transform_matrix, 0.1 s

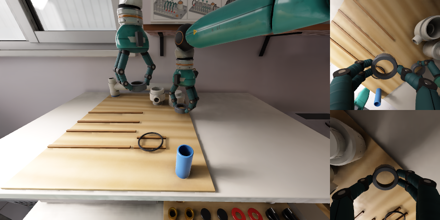R 600 -68 57, 0 -1 -100, -70 -72 1, 49, tips 0 -33 145, 12 32 146, -12 33 146. L 550 88 168, 1 1 -100, 64 -77 -1, 49, tips 0 33 145, 12 -34 146, -12 -32 146. Base. Head 0 30. Camera 198 0 269, 87 0 -50, 0 -100 0
right matrix: 0.717 -0.697 -0.001 0.600 -0.697 -0.717 -0.013 -0.068 0.009 0.010 -1.000 0.057; gripper: 0.049; thumb: 0.000 -0.033 0.145; index: 0.012 0.032 0.146; middle: -0.012 0.033 0.146
left matrix: 0.771 0.637 0.005 0.550 0.637 -0.771 0.015 0.088 0.013 -0.008 -1.000 0.168; gripper: 0.049; thumb: 0.000 0.033 0.145; index: 0.012 -0.034 0.146; middle: -0.012 -0.032 0.146
base: 0.000 0.000 0.000
head: 0.000 0.522

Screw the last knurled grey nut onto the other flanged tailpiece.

right matrix: 0.775 -0.631 -0.008 0.588 -0.632 -0.775 -0.014 -0.107 0.002 0.016 -1.000 0.079; gripper: 0.034; thumb: 0.000 -0.017 0.141; index: 0.012 0.020 0.144; middle: -0.012 0.020 0.143
left matrix: 0.770 0.637 0.006 0.550 0.637 -0.770 0.020 0.082 0.018 -0.011 -1.000 0.168; gripper: 0.034; thumb: 0.000 0.016 0.140; index: 0.012 -0.020 0.143; middle: -0.012 -0.019 0.143
